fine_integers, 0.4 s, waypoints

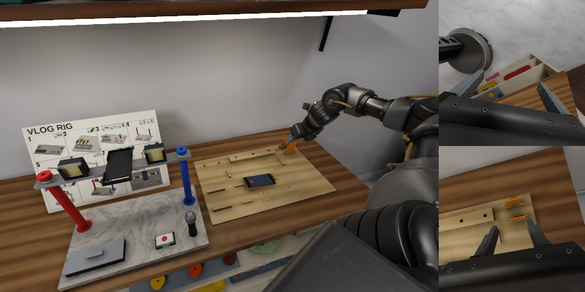R 455 -737 105, 43 -17 -89, -37 -93 0, 58. L 354 411 236, 0 0 -100, 89 46 0, 110. Base. Head -38 38. Camera 117 -54 619, 61 -49 -62, -62 -78 0
45540,-73697,10507,29146,-5514,7138,5772,35442,41066,23577,-16392,-26787,9,11000,0,0,0,-6700,6687

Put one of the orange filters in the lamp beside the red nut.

45247,-75035,9912,29129,-5520,7209,5772,35454,41099,23555,-16391,-26785,13,11000,-1,0,-1,-6703,6688
